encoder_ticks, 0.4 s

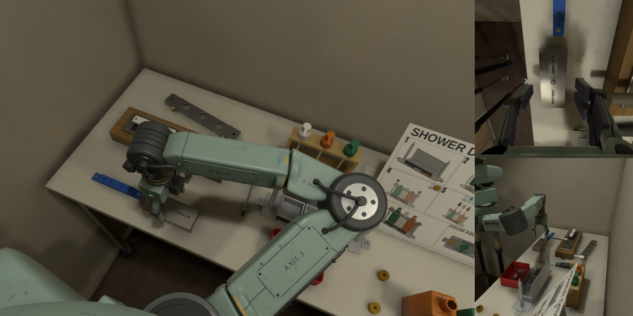R joints 26 105 -74 136 -69 89 12, 443 227 84, 0 0 -100, 98 18 1, 73. Torso joints 619. Base. Camera 253 -38 797, 47 23 -85, 54 -84 7
2339,3245,1204,3600,1268,3066,2189,73,619,0,0,2048

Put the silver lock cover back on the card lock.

2337,3238,1184,3606,1251,3056,2191,73,619,0,0,2048
